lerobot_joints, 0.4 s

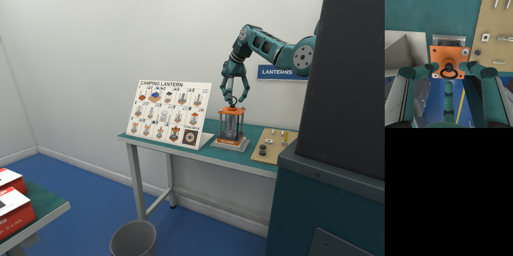R joints -66 27 86 9 -74 167, 267 471 199, 0 -1 -100, -18 -98 1, 47, tips 0 -32 153, 28 16 153, -27 16 153. Torso joints 824. Base. Camera -408 41 370, 66 66 -35, 70 -72 -2
{"j1.pos": -66.5, "j2.pos": 26.7, "j3.pos": 86.1, "j4.pos": 8.7, "j5.pos": -74.4, "j6.pos": 167.3, "grip.pos": 32, "thumb_x.pos": 0.0, "thumb_y.pos": -31.9, "thumb_z.pos": 152.7, "index_x.pos": 28.1, "index_y.pos": 16.2, "index_z.pos": 152.8, "middle_x.pos": -27.2, "middle_y.pos": 15.7, "middle_z.pos": 152.5, "t1.pos": 824.5, "forward.pos": 0.0, "left.pos": 0.0, "turn_left.pos": 0.0}

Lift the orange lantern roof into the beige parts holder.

{"j1.pos": -66.4, "j2.pos": 25.2, "j3.pos": 81.7, "j4.pos": 9.3, "j5.pos": -68.1, "j6.pos": 166.1, "grip.pos": 32, "thumb_x.pos": 0.0, "thumb_y.pos": -31.8, "thumb_z.pos": 152.2, "index_x.pos": 27.7, "index_y.pos": 16.1, "index_z.pos": 152.8, "middle_x.pos": -27.2, "middle_y.pos": 15.8, "middle_z.pos": 152.2, "t1.pos": 824.5, "forward.pos": 0.0, "left.pos": 0.0, "turn_left.pos": 0.0}
